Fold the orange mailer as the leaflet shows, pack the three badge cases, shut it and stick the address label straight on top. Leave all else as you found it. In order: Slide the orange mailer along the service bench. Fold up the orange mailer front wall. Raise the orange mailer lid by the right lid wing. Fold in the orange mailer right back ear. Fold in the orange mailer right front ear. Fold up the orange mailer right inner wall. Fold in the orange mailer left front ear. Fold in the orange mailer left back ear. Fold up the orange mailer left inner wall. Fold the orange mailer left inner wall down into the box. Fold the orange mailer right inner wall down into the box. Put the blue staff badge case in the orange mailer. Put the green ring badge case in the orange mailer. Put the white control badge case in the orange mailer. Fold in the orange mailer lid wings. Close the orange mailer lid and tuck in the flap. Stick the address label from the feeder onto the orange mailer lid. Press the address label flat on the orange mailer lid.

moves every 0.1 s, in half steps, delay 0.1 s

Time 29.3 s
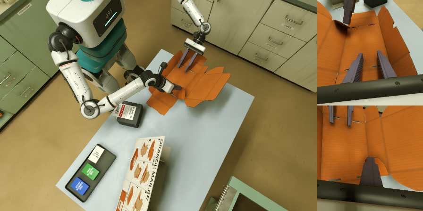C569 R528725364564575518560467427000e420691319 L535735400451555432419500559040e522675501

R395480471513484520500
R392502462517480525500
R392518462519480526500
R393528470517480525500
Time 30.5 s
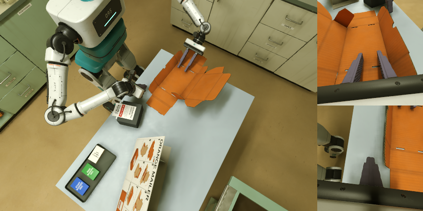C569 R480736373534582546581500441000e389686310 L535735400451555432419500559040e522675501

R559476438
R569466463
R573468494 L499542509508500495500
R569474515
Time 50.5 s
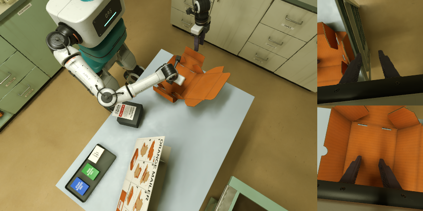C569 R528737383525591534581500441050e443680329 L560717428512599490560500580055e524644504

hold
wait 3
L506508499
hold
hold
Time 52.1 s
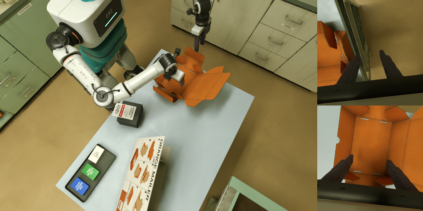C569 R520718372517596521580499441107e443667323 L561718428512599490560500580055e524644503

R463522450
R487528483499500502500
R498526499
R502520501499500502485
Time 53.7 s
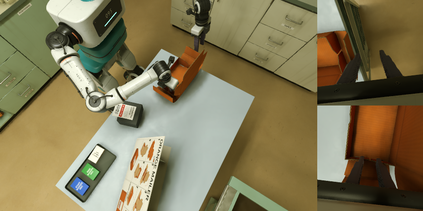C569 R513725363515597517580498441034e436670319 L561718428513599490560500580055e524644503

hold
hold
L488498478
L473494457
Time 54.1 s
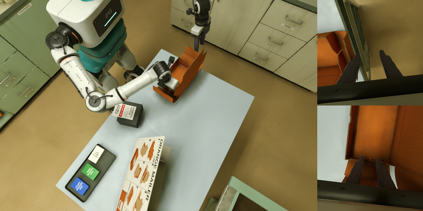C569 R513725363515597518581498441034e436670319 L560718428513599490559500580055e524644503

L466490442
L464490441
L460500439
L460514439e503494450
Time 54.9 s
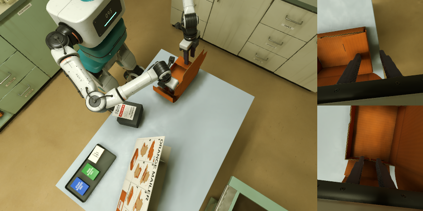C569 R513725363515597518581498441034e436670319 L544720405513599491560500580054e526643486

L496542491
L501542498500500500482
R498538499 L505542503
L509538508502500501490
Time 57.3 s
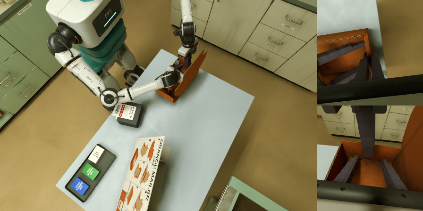C569 R543735402548559565580500440064e439696336 L544730405513599491560500580008e526649484

hold
L506506502
L503474502
L504452500
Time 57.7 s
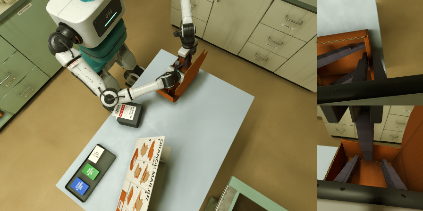C569 R544735402548559565580500440064e439696337 L544732405513599491560500580014e527649484

L506444502
L505448503503500502500
L511466509519500500500
L513490513532498499500
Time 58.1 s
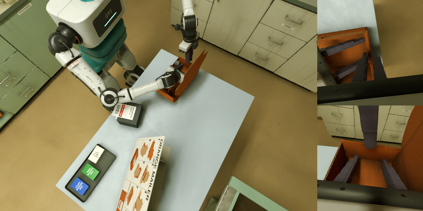C569 R544735403548558565580500440064e439696337 L545720406513599493559498580014e526644485

L511514509524498499500
L507530504
R495542504 L505538503
L503546502
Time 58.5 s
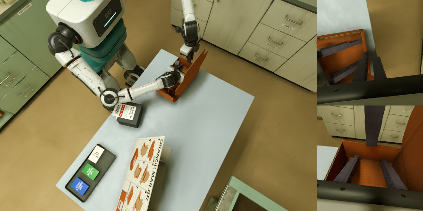C569 R543735403548559565580500440064e439697337 L546721407514599507559486580014e525643476

L505558503
L504568505
L506570506
hold
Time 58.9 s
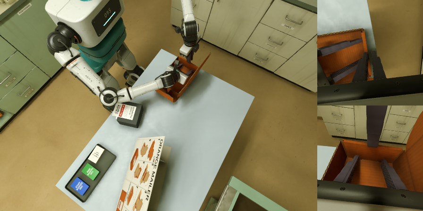C569 R543735403548559565580500440064e439697337 L546722407514599506559487580012e525644476

hold
R497516493
R489490484488498507490
R480458461470488507500
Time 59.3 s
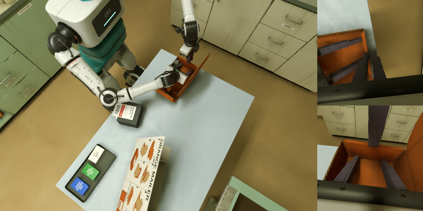C569 R541735402547561564581500441064e439696336 L546722407513599506559488580013e525644476

R467434444450478504500 L507560507500500500500
R459434431439472506500 L507520507490500508500e503500528
R454438428438470508500 L504478505480494516540e504492550
R449440427438470508500 L492452495481470523540e502490534
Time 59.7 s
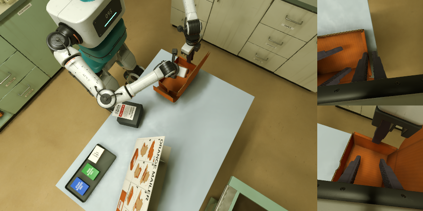C569 R534722390536582545589484458054e442681328 L546722407507600502559494580014e526644478

R440442426439468506500 L477442481486444529540
R436452421446458506500 L470466465492432535540
R436464419454446506500 L468494454495430537525
R435472416460432507500 L467512451495430537500
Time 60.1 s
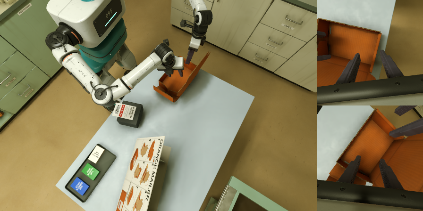C569 R521710374525596515597476493054e444663324 L541713402485598490520512597064e526643480

R432478417466422509500 L469520452494430536500
R433486415467418510500 L472528454492430538500
R433494415467420510500 L475532453494428539500
R433504415469426511500 L476536456495428537500
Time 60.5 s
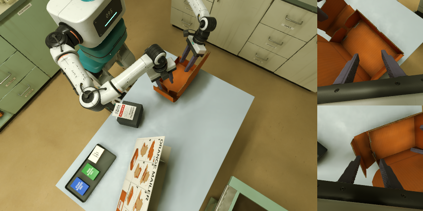C569 R507706356516599501584486552054e436656317 L534717392467591474464514592064e526650478

R437514417475438510500 L475540458494432536500e502534527
R456544434485462505500 L478544464494442532500e500534526
R477570457 L479548470495456523500
R492554479 L481554474497474512500
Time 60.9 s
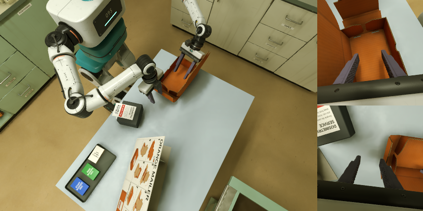C569 R496712341513599491559500581054e424655310 L529726383462580454424502565064e526658482

R497520493 L483554478
L488546485
L496538495
L500536500
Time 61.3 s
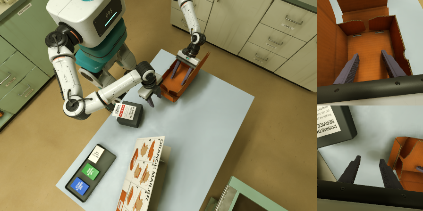C569 R495717339513599491559500580054e421658309 L526736379463578450419500559064e525665481

L501546503
L501548503
hold
hold
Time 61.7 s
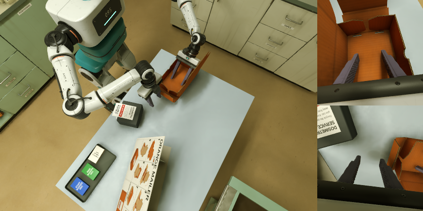C569 R494716340513599491560500580054e421658309 L526736379462577449419500559064e525667481

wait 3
R507504497
R508504495
hold
hold
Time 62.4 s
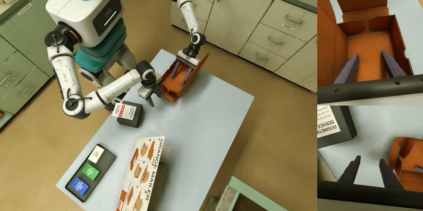C569 R495717339513599491560500580054e421658309 L526736379462577449419500559064e525667481

hold
R527500524499498502500
R549496550
R555494559
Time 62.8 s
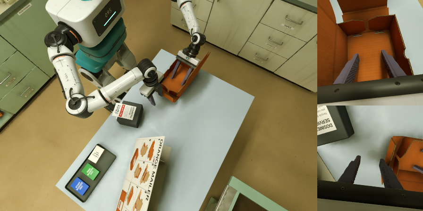C569 R498716343513599490559500581054e424658310 L526736379462577449419500559064e525667481

R550494556502500501500
R547504556
R546514555
R540528549
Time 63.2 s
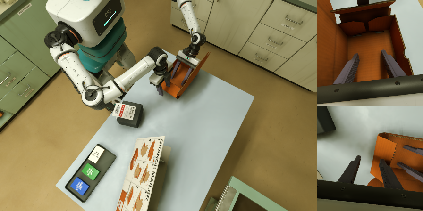C569 R508715356512599491559501581054e438657318 L526736379462577449419500559064e525667481

R534536540500500500494
R525540528
R515542514502498501484
R508542505
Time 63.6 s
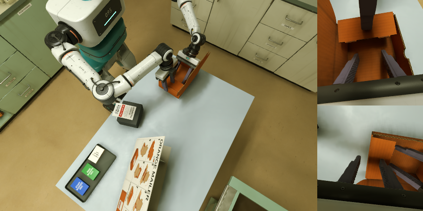C569 R514721364512599490559501581054e446660325 L526736379462577449419500559064e525667481

R504540500500500500478
R502538494500500500500
R500536493502500501490
R498530489
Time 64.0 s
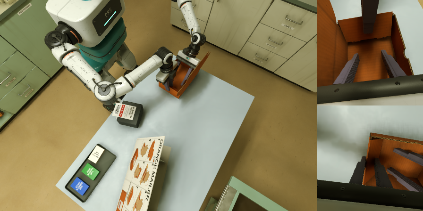C569 R514728365513599490559501581020e446663326 L526736379462577449419500559064e525667481

R499530490502498501490 L499544502
R499530490501498503491 L499520502
R500526493501498503493 L497494498503500499500
R500522493499500502494 L486488481493500507500
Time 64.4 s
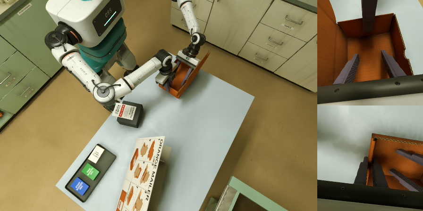C569 R514730364512599491559500581011e445664325 L526736379463578450419500559064e525666481

R500518496500498500494 L475486461480500513500
R500518496500498500495 L471492453475500517500
L473496452475498517500
L476506459484498511500
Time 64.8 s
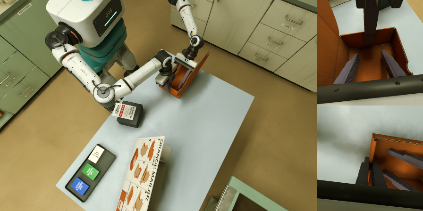C569 R514730363513599491559500581008e445665325 L521733371455566439419500559064e524671480

L480514468
L486514477
L492516486
L495526492
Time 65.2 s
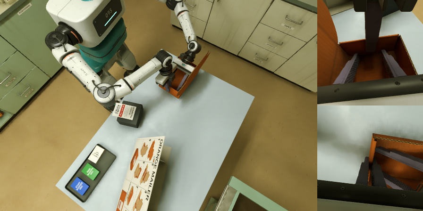C569 R514730363512599491559500581008e445664325 L516735365454561436419500559064e522676477

R501516498500500500510 L499538497
R501516498500500500506 L496542500
hold
hold
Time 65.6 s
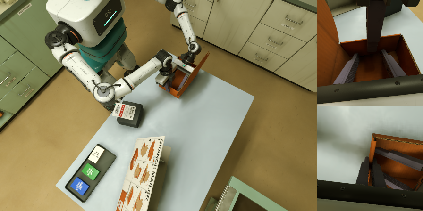C569 R514730363512599490559501581008e445664325 L517735364453559434419500558064e522678476

hold
hold
R502496497 L493542503
R502476497
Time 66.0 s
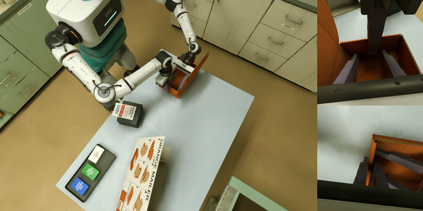C569 R513732363512599490559501581014e445665325 L517735364453559434419500558064e521679476

R502454497
R502442497
R500448496500500504500
R498466489494500517500
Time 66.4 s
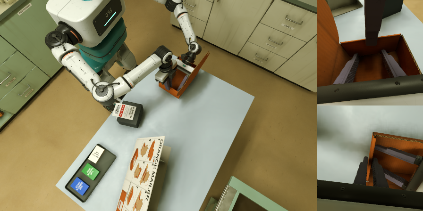C569 R513722363512599490559501581014e445661324 L517735364453558434419500558064e521679476

R494488484488500530500
R493514488492500523500
R499530494
R499538494499500502500
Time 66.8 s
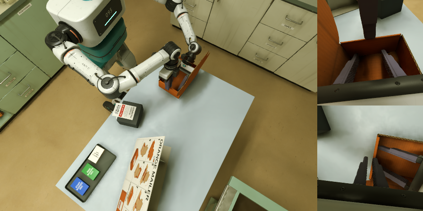C569 R512721361497599485558514580014e451658330 L517735364453558434419500558064e521679476

R500540496
R500554496
R500564493
R498562492
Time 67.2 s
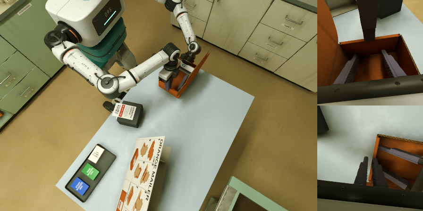C569 R512722362498599485558513581012e451658330 L517735365453559434419500558064e521679476

R498562492
R508508495502500501500 L506508494502500501500
hold
L504508498
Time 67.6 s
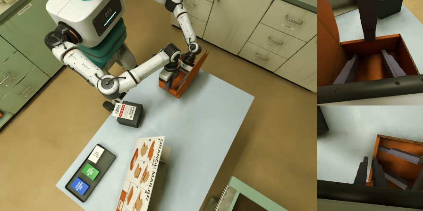C569 R513722361497599487558512581014e451658330 L517735364452558434419500559064e521679476

hold
hold
R499530497 L496502510
R499546497 L497490524504500498460
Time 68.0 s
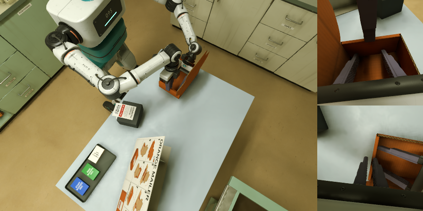C569 R513722361498599486558512581014e451658330 L517735364453558434419500558064e521679476

R498550496 L513466539514500490460
R498544496 L532446551525500483460
R498514496509502494500 L539440558533500478500
R493478496519502486500 L540442561536502478468
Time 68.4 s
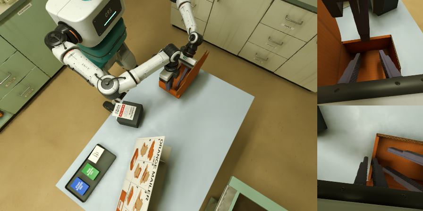C569 R513722361499599487558511581013e451658330 L520726374459570442419501558041e525669482

R467444488513502487500 L538444567536502478500
R439430477504502493540 L535448575533502478500e500414514
R423460446501508498540 L537458580533500478500e498428515
R418494410502516501540 L536464582533500478480e494440520
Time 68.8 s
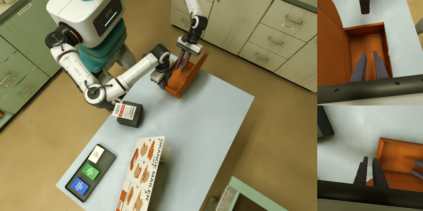C569 R504711358507600495560500580014e440656320 L529715389473588462419500558020e527650486

R417508392502528501540 L536464589524502485500e492452538
R416508394502538501540 L536458599515502491500e490466560
R416508397501542503540 L537456606512500493500
R417510395501542503540 L538456605512500493500
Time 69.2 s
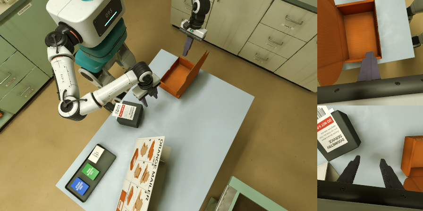C569 R486712335506600495576499564067e418656307 L537706409483596477419500558000e525639494

R417510392503542502520 L537456602512502493500
R417508392502542501500 L532460594510502495500
R417510395502542501500 L519476560507500497500
R417512395502542501500 L508492521
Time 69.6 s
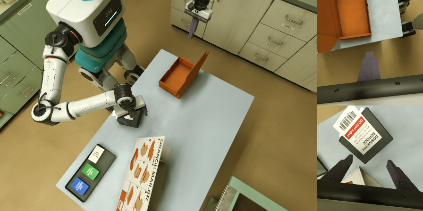C569 R467714312504600496593498537098e394656303 L545696430488598483419500558000e522636509

R417512395502542501500 L502502501
R416512397502540501500
R416514397502540501500
R415516396502542501500
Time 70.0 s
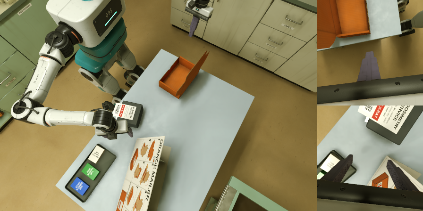C569 R449717289502600497600498507098e376655305 L545696431488598484419500559000e521635510

R417518395500542500500
R416518397499542502500
R416518397501542503500
R416518397502542501500
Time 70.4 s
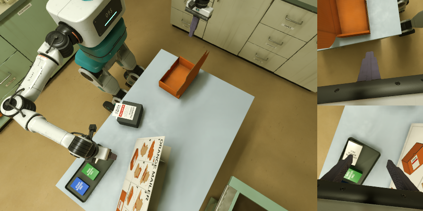C569 R430720267501600498597499475098e366654307 L545696431488598484419500559000e521635510

R416516397500540500500
R418516398500538500500
R427514406500526500500
R436514414
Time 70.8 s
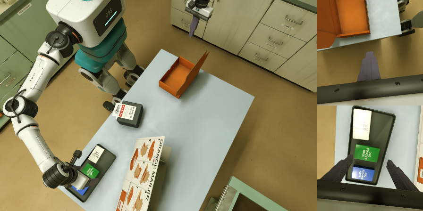C569 R412724245501600500585499447098e368655307 L545696431488598484419500559000e521635510

R451510436497502501500
R475506468
hold
hold
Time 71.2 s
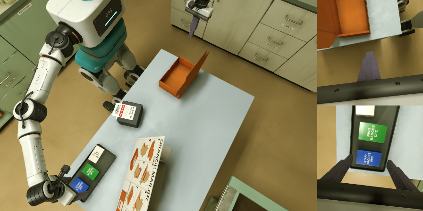C569 R403726234501600500584499445098e376657305 L545696431488598484419500559000e521635510

R503500499499500502500
hold
hold
hold
